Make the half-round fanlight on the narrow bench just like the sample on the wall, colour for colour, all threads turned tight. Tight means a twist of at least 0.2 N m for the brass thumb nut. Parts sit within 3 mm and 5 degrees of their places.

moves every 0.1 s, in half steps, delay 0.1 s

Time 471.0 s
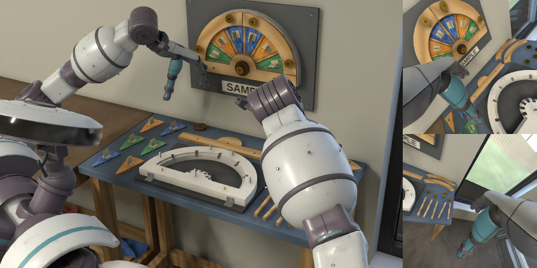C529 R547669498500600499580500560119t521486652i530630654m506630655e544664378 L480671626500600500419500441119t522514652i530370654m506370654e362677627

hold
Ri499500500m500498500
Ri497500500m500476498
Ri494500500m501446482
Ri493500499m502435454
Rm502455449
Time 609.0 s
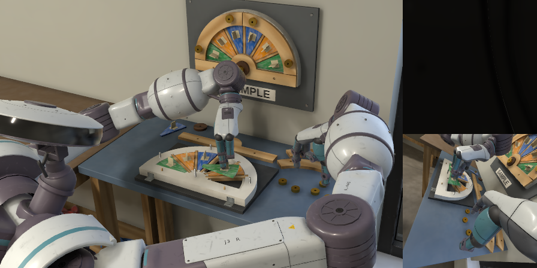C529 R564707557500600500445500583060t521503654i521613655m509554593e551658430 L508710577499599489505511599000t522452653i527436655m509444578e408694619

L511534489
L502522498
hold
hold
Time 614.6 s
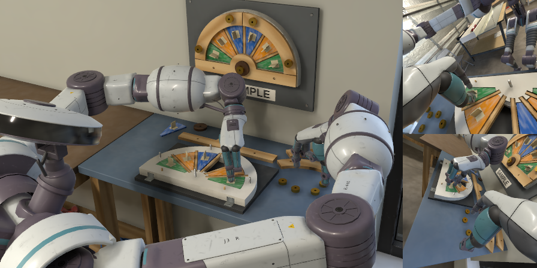C529 R564707557500600500445500583060t521503654i521613655m509554593e551657430 L510717576501599485499515599005t521461653i524425654m509446593e404667622

L458466585498474494500e414494520
L448484607499468492500m500500502e398502521
L446500608500468494500e401510517
L452502603502470494500e409502509
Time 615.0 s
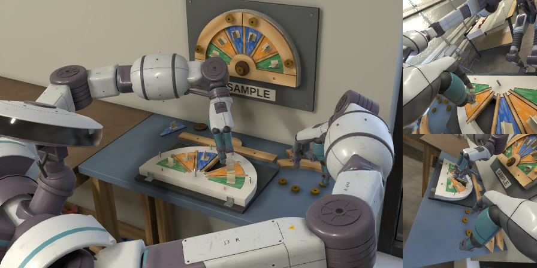C529 R564707557500600500445500583060t521503654i521613655m509554593e551658430 L503709590507599486484515597004t522459653i524425654m508446593e389665625

L455502593502472494500e419504506
L460500585502474494500e426502503
L460506577502476496500
L467500574502478494500
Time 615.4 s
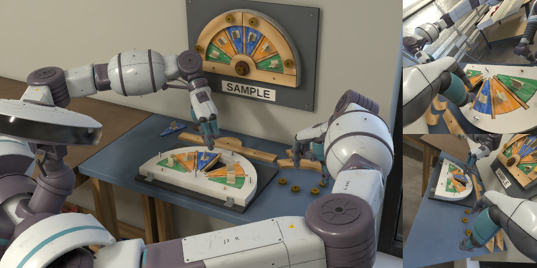C529 R564707557500600500445500583060t521503654i521613655m509554593e551658430 L494710610513598489465515592004t521460653i524424654m509446593e372666627

L467504570502478496500
L467502570502478496500e452504499
L463500573504476496500e448500496
L456500587504472494500e440500494
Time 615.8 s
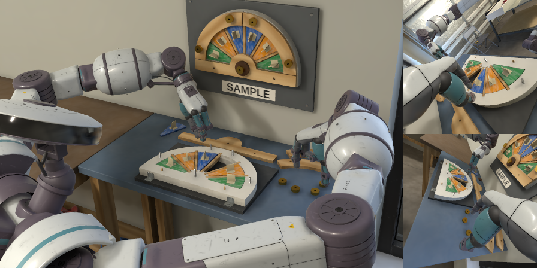C529 R564706557500600500445500583060t521503654i521613655m509554593e551658430 L488710626518598493451515586004t521460653i524424654m509446593e362667627

L451498601504468494500e438502492
L444504612504466494500e442504492
L443506616506464494500e441508490
L447502618508464495500e445506488
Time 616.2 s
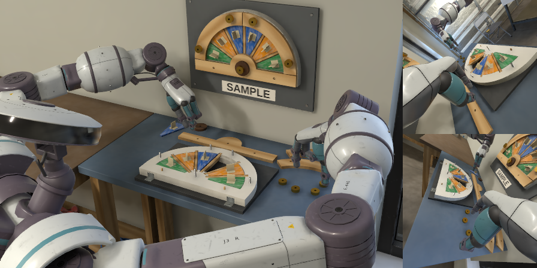C529 R564707557500600500445500583060t521503654i521613655m509554593e551658430 L478710646522598500434515574004t521460653i524424654m509446593e350668626

L448504612508464495500e457504491
L450508603506468494500e463502491
L460518583506474496500
L471532562506480498500
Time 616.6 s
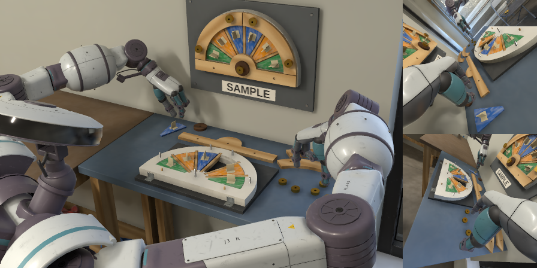C529 R564706557500600500445500583060t521503654i521613655m509554593e551657430 L467711669525596510419516556004t521460653i524424654m509446593e341668624

L485538537504488498500
L493536516502494500500
L498522504
L500510500
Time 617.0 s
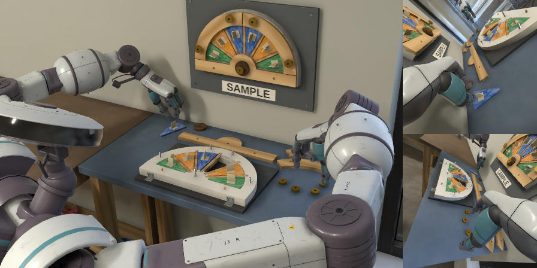C529 R564707557500600500445500583060t521503654i521613655m509554593e551658430 L463717679525596514414515548004t521460653i524424654m509446593e338671623

hold
hold
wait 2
L502514500
L502526500500500498500
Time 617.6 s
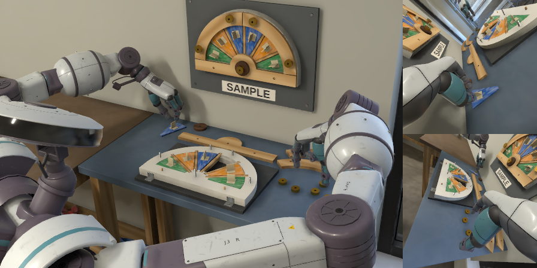C529 R564707557500600500445500583060t521503654i521613655m509554593e551658430 L463719679524596515414515548004t521460653i524424654m509446593e338671623

L502530502
L500524502
L500516500
L500510500
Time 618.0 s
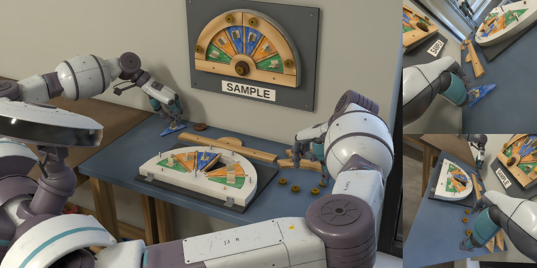C529 R564707557500600500445500583060t521503654i521613655m509554593e551658430 L463724679525596515414515548004t521460653i524424654m509446593e338673623

L500506500
hold
hold
Lt500498500
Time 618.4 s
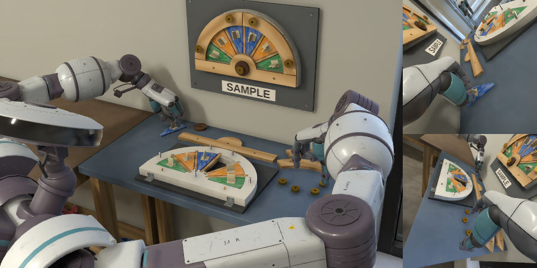C529 R564707557500600500445500583060t521503654i521613655m509554593e551658430 L463726679525596515414516548004t521460653i524424654m509446593e338673623

Lt500495500i500503500
Lt500495500
Lt500495500i500503500
Lt500496500i501503500
Lt500496500i501503501
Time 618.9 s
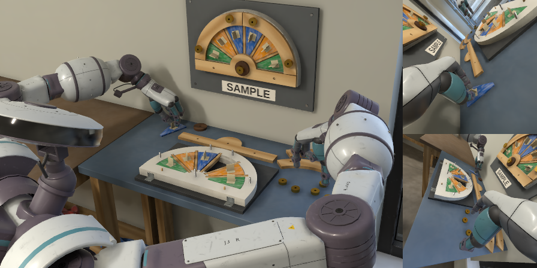C529 R564707557500600500445500583060t521503654i521613655m509554593e551658430 L463726679525596515414515548000t522455653i524427655m509446593e338673623

Lt499495500i500503501
Lt500496500i500505500
Lt500499499i500503499
Lt501494497i501508497m500500498
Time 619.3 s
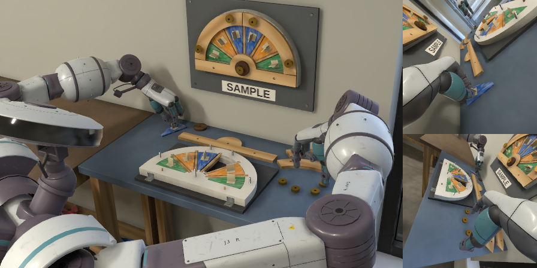C529 R564707557500600500445500583060t521503654i521613655m509554593e551658430 L463726679525596515414515548000t521450654i524430656m509446593e338673623

Lt501489496i502512496m500501496
Lt501486495i502513495
Lm500500496
L500496498m500500496
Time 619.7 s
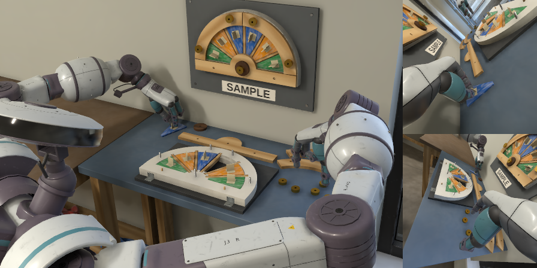C529 R564707557500600500445500583060t521503654i521613655m509554593e551658430 L463726679525596515414515548000t521450653i525433655m509446590e338673623

L500478498m500500496
L502454496m500500496
L507430484e500476500
L517420465m500500496e500470500
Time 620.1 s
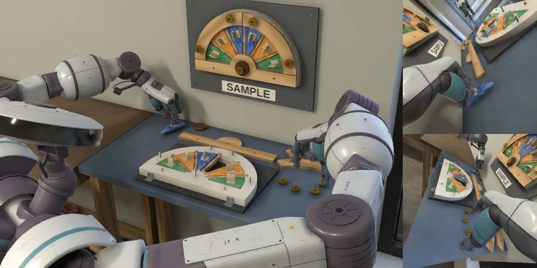C529 R564707557500600500445500583060t521503654i521613655m509554593e551658430 L464722679525596515414516548000t521449652i525433655m509446584e338673623

L530428440500504500500
L542452419498506502500m500499497
L551478407498506502500
L553492404498506500500e510492503
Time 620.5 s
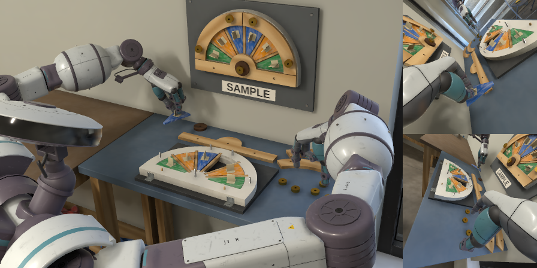C529 R564707557500600500445500583060t521503654i521613655m509554593e551658430 L469708668525596514415515550000t521449652i525433655m509446580e338668623

L551500401t502487496m500499499e510490503
L551498399500506500500
L551500399500506500500
L553500400498506498500
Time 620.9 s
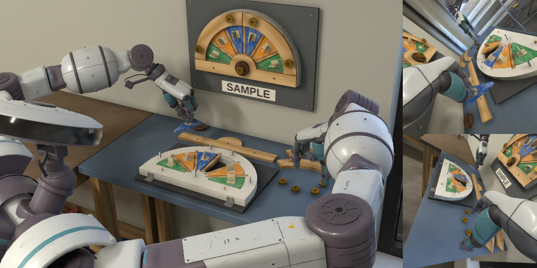C529 R564707557500600500445500583060t521503654i521613655m509554593e551658430 L480707647525596513416515553000t521449653i525433655m509444579e340667623

L553500402498506498500e526490506
L551500399498506500500e536486507
L553498400498506500500e542486507
L551502401498506500500e544488507
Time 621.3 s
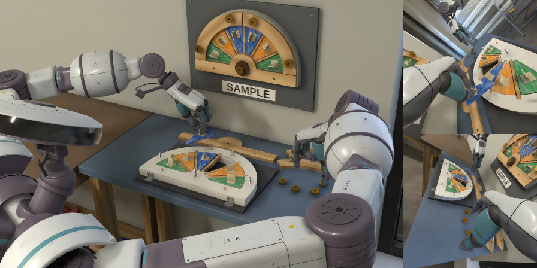C529 R564706558500600500445501583060t521503654i521613655m509554593e551657430 L491707627526596512418515556000t521449653i525432655m509444579e346665625

L549508409500506500500e542488507
L542516419500506498500e540494505
L531528438
L521534459498502498500
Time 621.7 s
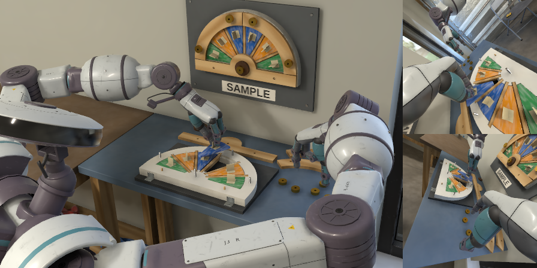C529 R564707557500600499445501583060t521503654i521613655m509554593e551658430 L500709608526596510421515559000t521449653i525432655m509444579e355663626

L509536483498502500500
L502528494
L500514500
hold
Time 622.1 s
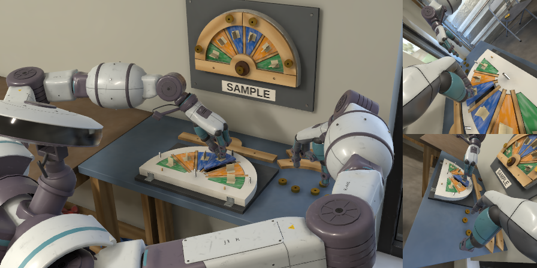C529 R564707557500600500445500583060t521503654i521613655m509554593e551658430 L503716602526596509421516560000t521449653i525432655m509444579e358665627

hold
hold
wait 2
L500500502500498498500
L498502502500498496500
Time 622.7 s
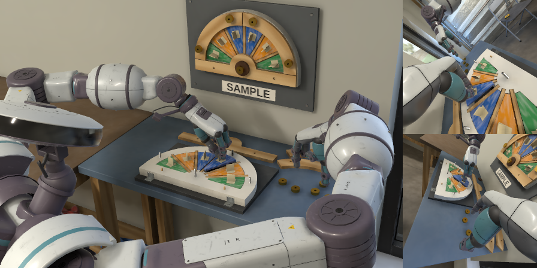C529 R564707557500600500445500583060t521503654i521613655m509554593e551658430 L503716602526596509422516560000t521449653i525432655m509444579e358665627

L498502502
L498502502
L500504502
L500508500
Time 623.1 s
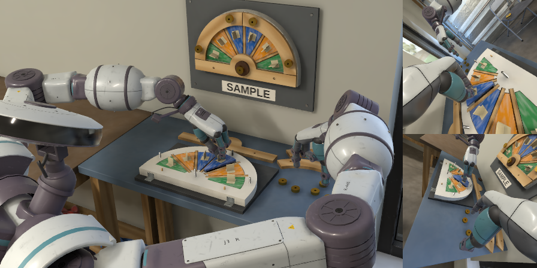C529 R564707557500600500445500583060t521503654i521613655m509554593e551658430 L503716603528596509421517559000t521449653i525432655m509444579e357665626

L500508500
L500508500
L500506500
L500504500
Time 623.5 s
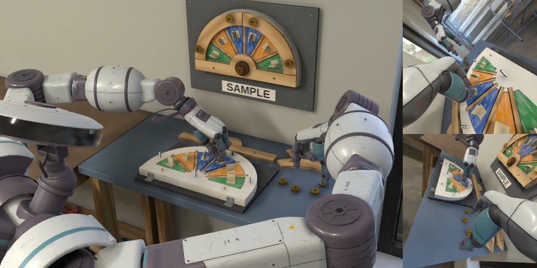C529 R564707557500600500445500583060t521503654i521613655m509554593e551658430 L503718603528596509421517559000t521449653i525432655m509444579e357666627

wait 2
L500500500
hold
Lt501491497i501510497
Lt500497499i500503499
Lt500501500i500500499
Li500499500
Lt500501500
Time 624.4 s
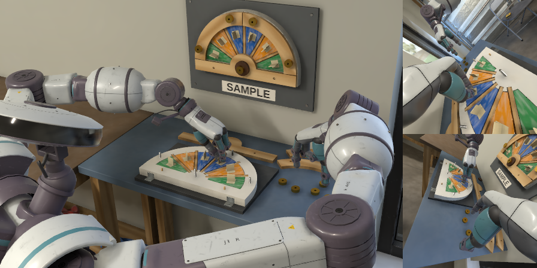C529 R564707557500600500445500583060t521503654i521613655m509554593e551658430 L503719603528596509421517559000t521450653i524431655m509444579e357666627

Li500499500
Lt501503500i500498500
Lt500508500i499493500m500501503
Li499494500m500503505
Lt500505500i499497500m500501509
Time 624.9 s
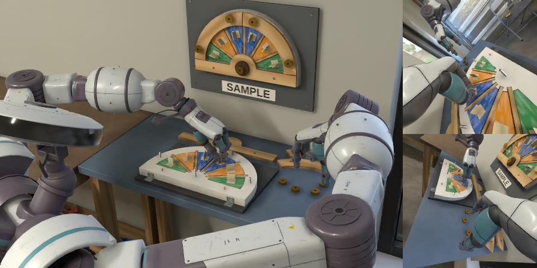C529 R564707557500600500445500583060t521503654i521613655m509554593e551658430 L503719603528596509421517559000t521456653i524426655m509445581e357666627

L500498500m500500508
L500484500t501504500i500497500
L502468502500498500500t500508501i499494500m500500503e500482498
Re500496502 L503456510498488500500t500510501i499491500m500500503
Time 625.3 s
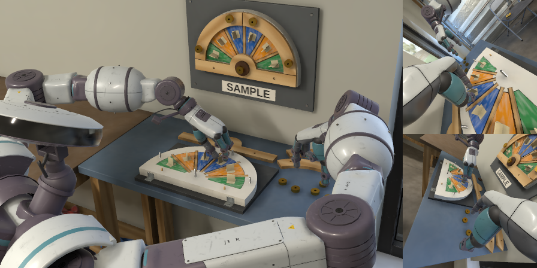C529 R564707557500600500445500583060t521503654i521613655m509554593e551658430 L503717603528596509421517559006t522461653i524423655m509446590e357666627

L505456518498478504500t500511500i499489500e500472498
L504468528497466508500t500511500i499489500m500500502e500468496
L513466537498458506500t500511500i499489500e502460496
L511486541495450508500t500511500i499490500e508468497
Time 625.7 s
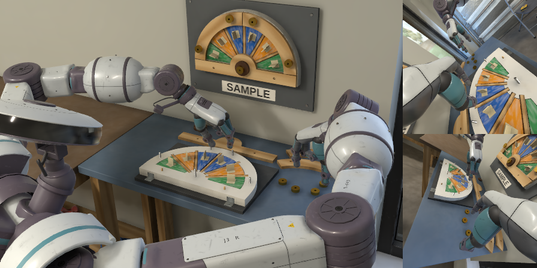C529 R564706558500600500445500583060t521503654i521613655m509554593e551657430 L504708608523596513411516544026t521474653i522409655m509446593e357661626

L513494547493444508500t500511500i499489500
L512502551493440508500t500511500i500489500
L514504553493440508500t500511500i500489500
L514508551493440508500t500511500i500490500
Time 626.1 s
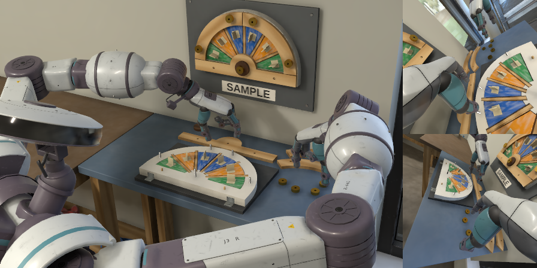C529 R564707557500600500445500583060t521503654i521613655m509554593e551657430 L506707617512598514401512506047t521488654i521395655m509446593e360655625

L514506551494442506500e538482499
L514506553492442503500e534482498
L514504553492442503500e542480497
L512506553492442503500
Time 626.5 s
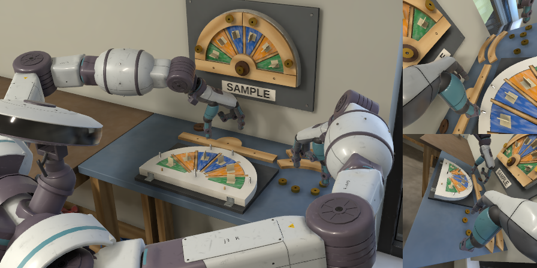C529 R564706557500600500445500583060t521503654i521613655m509554593e551657430 L509708628503599511407507465060t521497654i521387655m509446593e367652625

L512506549492444501500
L511510547492448501500
L507512543494454500500
L507522537496460500500e534494496
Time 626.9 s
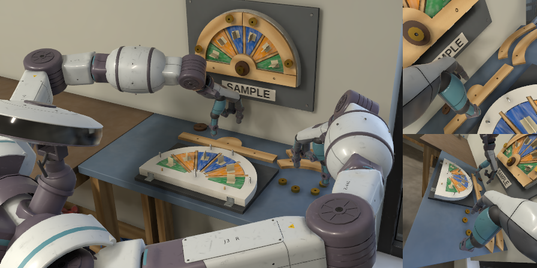C529 R564707557500600500445501583060t521503654i521613655m509554593e551657430 L511709638499600504427502432060t521497654i521387655m509446593e375650625

L506536531496466500500
L504544524496474500500
L503546518498480500500
L501544510500488500500
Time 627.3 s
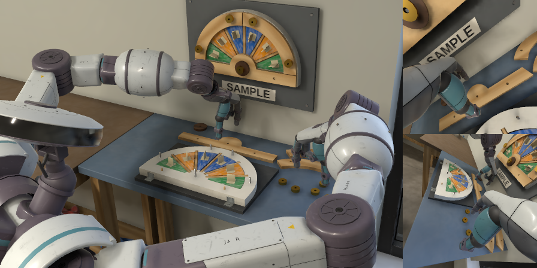C529 R564707557500600500445500583060t521503654i521613655m509554593e551657430 L512716644499600500443500418060t521497654i521387655m509446593e381651625

L502538504500494500500
L500528502
L500520500
L500510500
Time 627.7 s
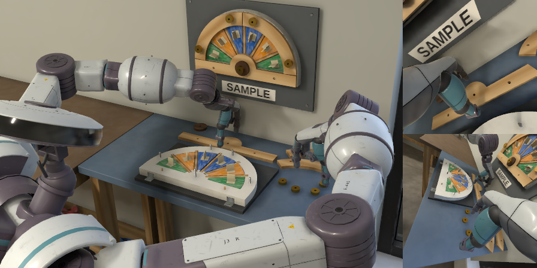C529 R564707557500600500445500583060t521503654i521613655m509554593e551657430 L512723645499600500447499415060t521497654i521387655m509446593e383654625

hold
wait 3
L500510500e504494498
L500518500502498500500e504500500
L500520500e504506500
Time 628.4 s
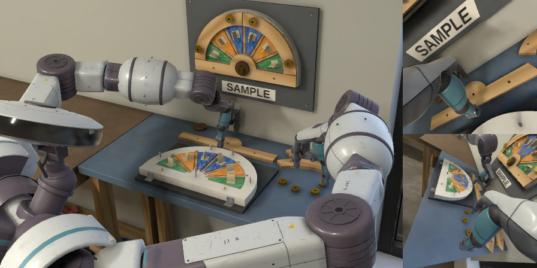C529 R564707557500600500445500583060t521503654i521613655m509554593e551658430 L512725645499600500447500415060t521497654i521387655m509446593e383655625

L500514502e502502500
L496520500e502510502
L502508500e500504500
L500506500
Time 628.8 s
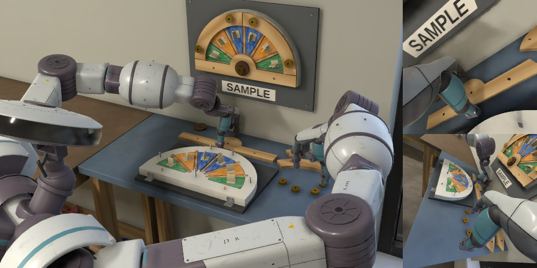C529 R564707557500600500445500583060t521503654i521613655m509554593e551657430 L512729645499600501448500415060t521497654i521387655m509446593e383656625

Li500499500
Lt501494500i501506500m500500498
Lt501488501i501512501m500501496
Lt501484500i501515500
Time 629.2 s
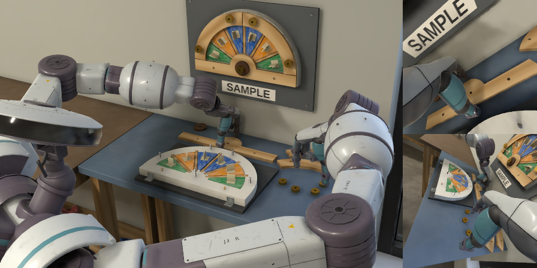C529 R564706557500600500445500583060t521503654i521613655m509554593e551657430 L512729645499600501448500415060t521497654i521387655m509446592e383656625

Lt501485500i501513500m500500496
Lt501487499i501512499m500500496
Lt501485499i501513499m500500496
Li501514499m500500496
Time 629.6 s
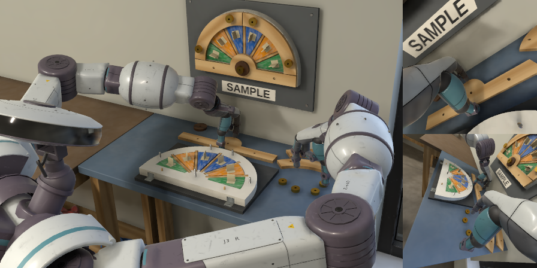C529 R564706557500600500445500583060t521503654i521613655m509554593e551657430 L512729645499600501448500415050t522491654i522394655m509447588e383656625

Lt500483499i501515499m500500496
L500502500
L500484500m500499497
L498460496
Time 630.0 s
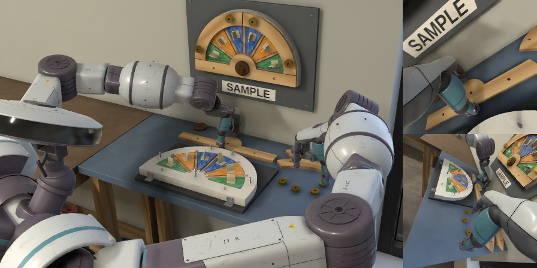C529 R564706557500600500445500583060t521503654i521613655m509554593e551657430 L512729645499600501448500415049t521490653i522395655m509447582e383656625

L491436479
L481426457m500499498e478468496
L469434432e470466496
L460450415e468470496
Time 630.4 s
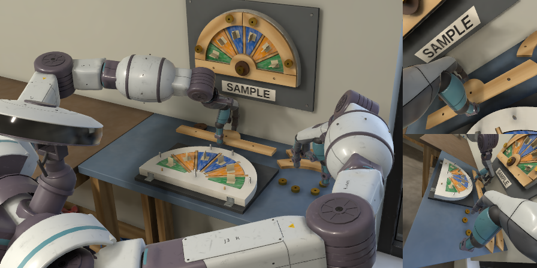C529 R564707557500600500445500583060t521503654i521613655m509554593e551657430 L510718641499600501448500415050t521490653i522394655m509445580e381652625

L455474402498500502500e470484498
L457478399e474484498
L453484398e476486498
L453482396e484484497
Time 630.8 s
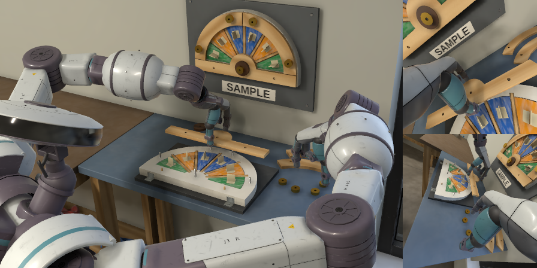C529 R564707557500600500445500583060t521503654i521613655m509554593e551657430 L502711622500600501448501415050t521490653i522394655m509445578e374648624

L453486396e490488497
L455486398e496498500
L457490405e500512504
L460494415e506510502
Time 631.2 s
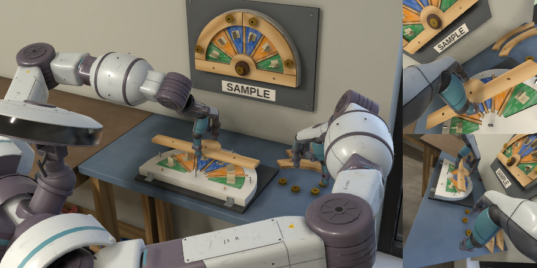C529 R564707557500600500445500583060t521503654i521613655m509554593e551657430 L492707601500600501448501415050t521490653i522394655m509445578e371646624

L469506432e508500501
L478518448e508496501
L488524469
L495522488
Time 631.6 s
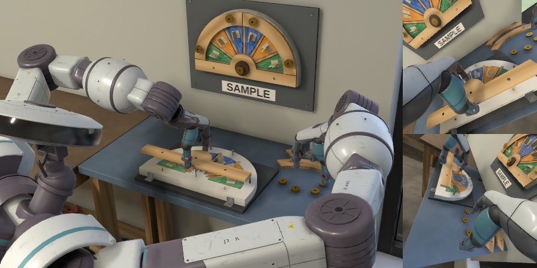C529 R564707557500600500445500583060t521503654i521613655m509554593e551657430 L485708587500600501448501415050t521490653i522394655m509445578e372647624

L498514498
hold
hold
L500498500500502500500
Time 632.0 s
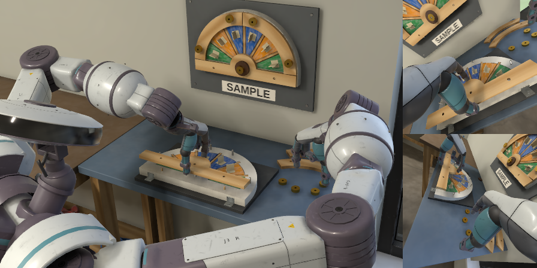C529 R564707557500600500445500583060t521503654i521613655m509554593e551657430 L485711585499600500448500415050t521490653i522394655m509445578e373648624

hold
hold
hold
L502504502496498504500
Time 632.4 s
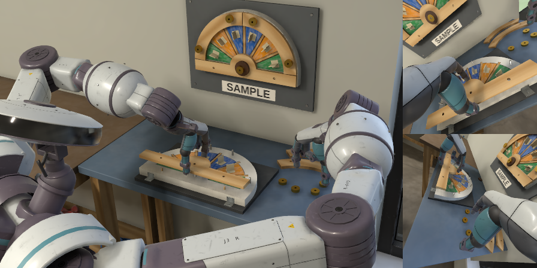C529 R564707557500600500445500583060t521503654i521613655m509554593e551657430 L485711585499600500447500415050t521490653i522394655m509445578e373648624

L504508502494496506500
L502510502t502484499
L500508502498500502500
L500508502
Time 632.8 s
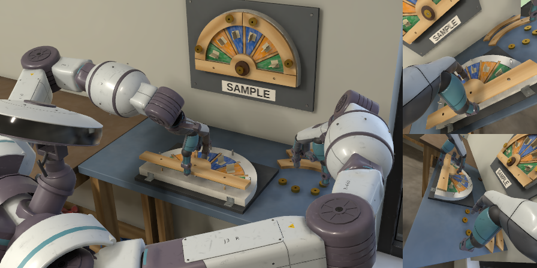C529 R564707557500600500445500583060t521503654i521613655m509554593e551657430 L485713585497600497448496414050t521490653i522394655m509445578e374648624

L500510500
L500512498
L500510500
L500510500
